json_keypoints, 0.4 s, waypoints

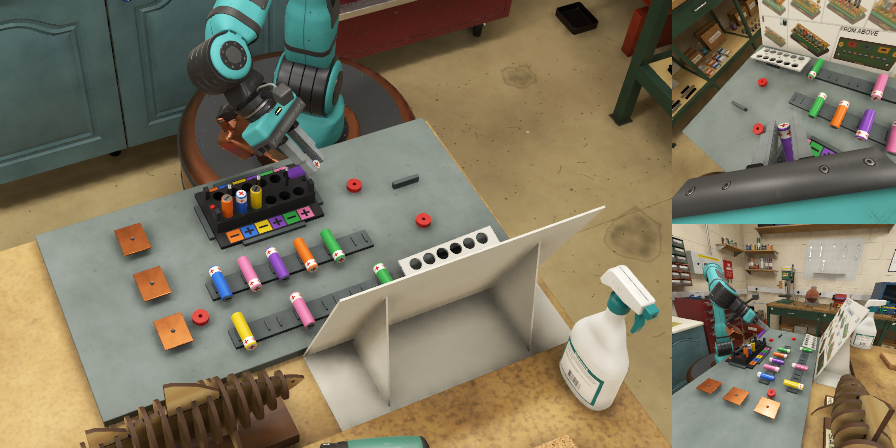R 625 -144 134, 49 58 -65, 77 -64 0, 18. Base. Camera 1774 -478 1411, -61 20 -77, 26 96 5
{"arm": {"points": [566.8, -213.6, 212.0, 610.6, -131.4, 134.0, 639.6, -155.6, 134.0]}, "base": [0.0, 0.0, 0.000]}

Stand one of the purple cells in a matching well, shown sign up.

{"arm": {"points": [572.1, -207.5, 238.7, 606.4, -137.8, 145.5, 634.0, -160.8, 145.4]}, "base": [-0.1, 0.0, 0.000]}
